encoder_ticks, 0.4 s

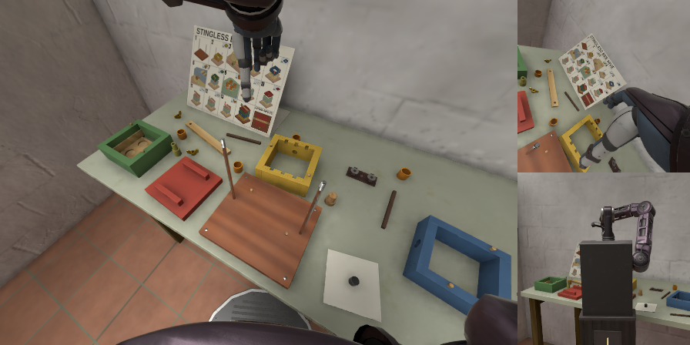R joints 146 12 -115 102 105 -67 83, 453 47 347, 0 0 -100, 100 0 0, 81, tips 13 -11 103, 20 89 104, 5 90 105, -8 33 56, -18 33 50. Torso joints 627. Base. Camera 125 5 520, 60 5 -80, 8 -100 0
3708,2187,744,3209,3245,1286,2988,81,13,-11,103,20,89,104,5,90,105,-8,33,56,-18,33,50,627,0,0,2048

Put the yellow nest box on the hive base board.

3650,2207,697,3215,3202,1310,3010,62,13,3,104,20,74,105,5,77,105,-8,34,56,-18,32,51,627,0,0,2048
